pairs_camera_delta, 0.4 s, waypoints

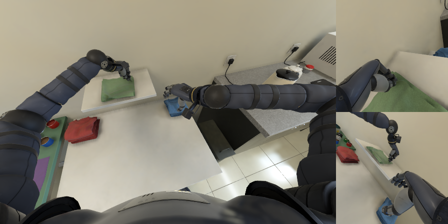R 21 -44 521, -24 37 90, -65 -74 13, 72, tips 15 3 124, 21 91 125, 4 90 125, -12 91 122, -28 92 108. L -236 -199 661, 3 48 87, -22 86 -47, 0, tips 13 -43 124, 21 -50 126, 4 -49 125, -12 -47 122, -27 -49 109. Base. Camera 762, 0 -60 -80

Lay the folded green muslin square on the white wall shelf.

R: grip=+1 thumb thumb_x=+0 thumb_y=-1 thumb_z=+0 index index_x=+0 index_y=+0 index_z=+0 middle middle_x=+0 middle_y=+0 middle_z=+0 ring ring_x=+0 ring_y=-1 ring_z=+0 little little_x=+0 little_y=+1 little_z=+0 | L: position x=+2 y=-10 z=+8 rotation rx=+2.4 ry=-0.8 rz=-2.1 grip=+1 thumb thumb_x=+3 thumb_y=-12 thumb_z=-4 index index_x=-1 index_y=+8 index_z=-3 middle middle_x=+0 middle_y=+2 middle_z=-1 ring ring_x=+0 ring_y=+0 ring_z=+0 little little_x=+0 little_y=+0 little_z=+0 | base forward=+0 left=+0 turn_left=+0.0
